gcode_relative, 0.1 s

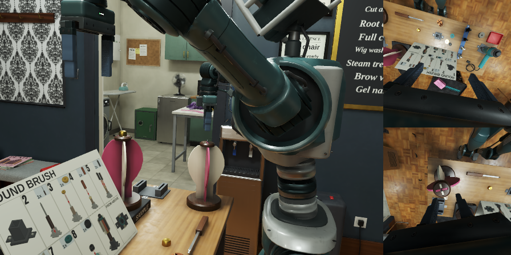R 298 -306 1122, 0 -1 -100, -34 94 -1, 41. L 412 285 1320, 1 -1 -100, 0 100 -1, 110. Base. Camera 59 831 1333, 25 -95 -18, -96 -26 5

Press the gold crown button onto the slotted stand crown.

T1 G91 G1 X2.3 Y19.0 Z-9.1
